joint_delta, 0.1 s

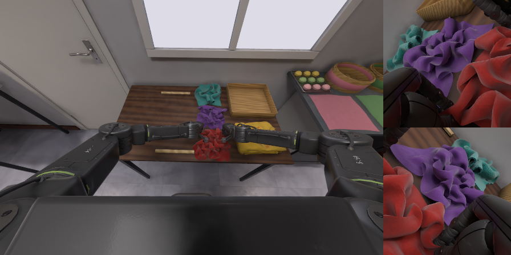R joints 55 47 -102 93 11 -38 80, 501 -198 779, 4 0 -100, 98 22 3, 0, tips 11 30 105, 18 40 105, 3 41 107, -10 38 102, -23 40 92. L joints 54 13 -98 77 17 -49 71, 507 -47 782, 3 0 -100, -92 40 -3, 0, tips 13 -33 105, 18 -43 106, 3 -38 105, -10 -38 102, -23 -40 92. Torso joints 802. Base. Head 0 58. Camera 123 -1 1458, 53 0 -85, 0 -100 0

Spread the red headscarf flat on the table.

R525521499542528480481500t505526488i497486493m501490495r500500500l500500500 L518524507550516473492500t502476489i498516493m502506496l500499500 B500500500 E500500
